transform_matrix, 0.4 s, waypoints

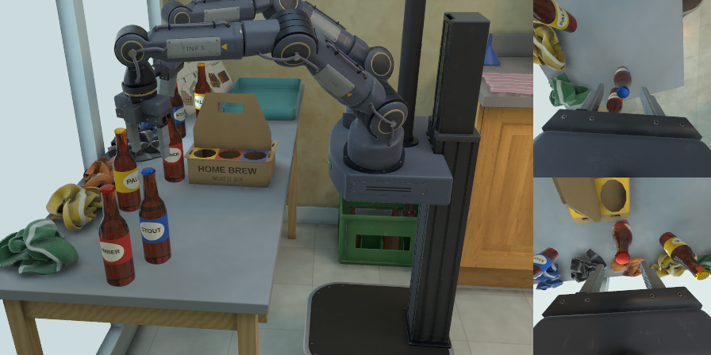R 634 57 256, 21 -1 -98, 2 100 0, 65. L 556 457 265, -2 -9 -100, -94 35 -1, 65. Base. Camera 177 1523 719, 11 -90 -43, -99 -12 -1
right matrix: -0.977 0.022 0.214 0.634 0.020 1.000 -0.008 0.057 -0.214 -0.004 -0.977 0.256; gripper: 0.065
left matrix: -0.345 -0.938 -0.021 0.556 -0.934 0.346 -0.090 0.457 0.091 -0.012 -0.996 0.265; gripper: 0.065
base: 0.000 0.000 0.000

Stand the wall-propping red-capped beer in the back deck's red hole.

right matrix: -0.977 0.022 0.214 0.634 0.021 1.000 -0.008 0.057 -0.214 -0.003 -0.977 0.256
left matrix: -0.371 -0.929 -0.003 0.562 -0.929 0.371 0.000 0.478 0.001 0.003 -1.000 0.255
